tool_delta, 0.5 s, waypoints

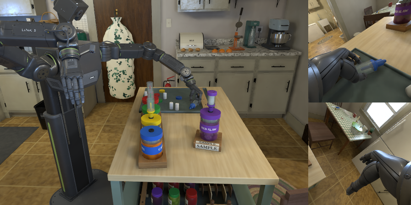R -248 262 688, 0 100 0, 32 0 -95, 81, tips 13 -10 103, 18 89 104, 3 90 105, -11 90 102, -24 88 86. L 237 554 1271, -20 91 -37, -88 0 47, 16, tips 13 -19 104, 16 -59 105, 5 -37 54, -8 -34 48, -18 -34 44. Base. Camera 1447, -1 39 92, 100 2 0

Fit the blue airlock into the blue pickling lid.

R500500500 L543498432500500501485t504474491i501526490m500500500r500500499l500500500 B500500500
